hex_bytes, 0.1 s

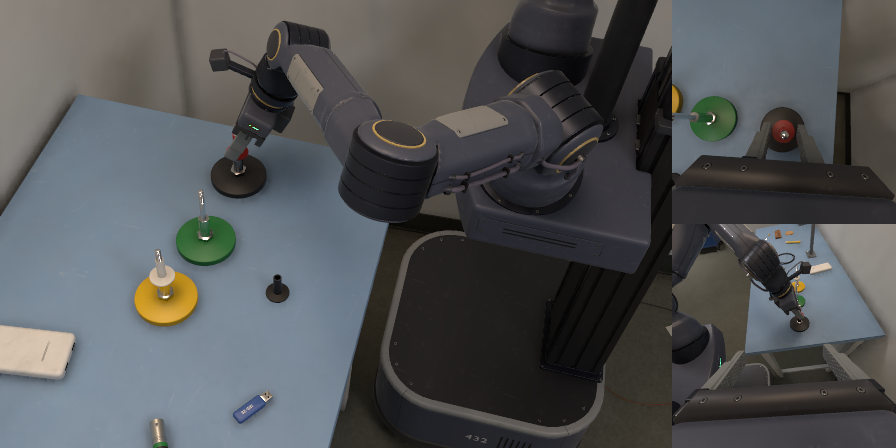R 14 762 1159, -18 65 -74, -96 5 27, 110. L -106 963 930, -41 91 8, 21 1 98, 36. Camera 1046, 4 78 63, 100 -5 0

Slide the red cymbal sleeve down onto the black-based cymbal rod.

8008008008008008000008177FE799800800800AB5
